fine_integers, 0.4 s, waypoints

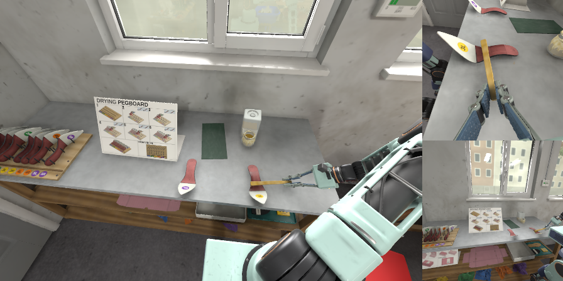R 412 -171 37, 12 73 -67, 94 14 31, 13. Base. Head 6 49. Camera -2 143 761, 66 7 -75, 10 -99 0
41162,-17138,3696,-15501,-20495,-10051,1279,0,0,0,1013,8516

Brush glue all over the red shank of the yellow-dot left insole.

41391,-18464,3455,-15502,-20507,-10046,907,1,4,0,982,8502
